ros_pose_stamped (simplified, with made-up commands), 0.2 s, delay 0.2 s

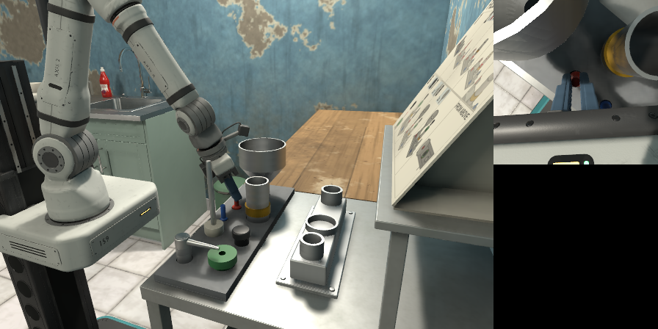R 444 142 56, 27 25 -93, 68 -74 0, 10. Camera 774 -539 417, -37 86 -35, 92 38 -4
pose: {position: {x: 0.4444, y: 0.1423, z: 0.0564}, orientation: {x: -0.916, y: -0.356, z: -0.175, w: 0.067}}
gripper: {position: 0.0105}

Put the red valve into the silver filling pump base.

pose: {position: {x: 0.4512, y: 0.1391, z: 0.1305}, orientation: {x: -0.915, y: -0.356, z: -0.176, w: 0.067}}
gripper: {position: 0.0000}
